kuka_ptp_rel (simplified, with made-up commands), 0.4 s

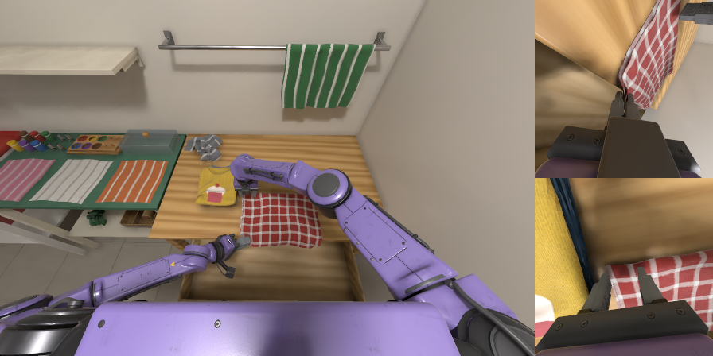R joints 79 -16 57 40 -56 -71 -104, 544 85 834, 6 0 -100, 0 -100 0, 47. L joints 4 59 119 122 -157 -22 110, 337 81 819, 42 -66 -62, 33 -52 78, 7. Torso joints 840. Base. Head 0 54. Camera 123 0 1546, 58 0 -81, 0 -100 0

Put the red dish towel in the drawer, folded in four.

R: PTP_REL {A1 -2.02, A2 -0.80, A3 -0.76, A4 -2.38, A5 -0.57, A6 1.29, A7 -1.35}
L: GRIP(7.4)
